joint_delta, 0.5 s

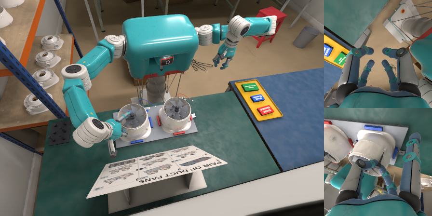R joints 98 58 -73 53 -55 113 -19, 532 -312 133, -36 35 -86, -72 -69 2, 7, tips 0 -10 122, 83 0 119, 0 10 122, -83 0 119. L joints 104 86 -53 131 -52 102 -18, 302 265 180, 1 -1 -100, -6 -100 1, 31, tips 0 22 123, 22 0 123, 0 -22 123, -22 0 123. Torso joints 266. Base. Camera 846 -262 764, -50 20 -84, 28 96 6

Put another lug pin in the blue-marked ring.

R486513503535502482511493t500509494i501500499m500486493r500500500 L500500500500500500500501t500500500i500500500m500500500r500500500 B500500500
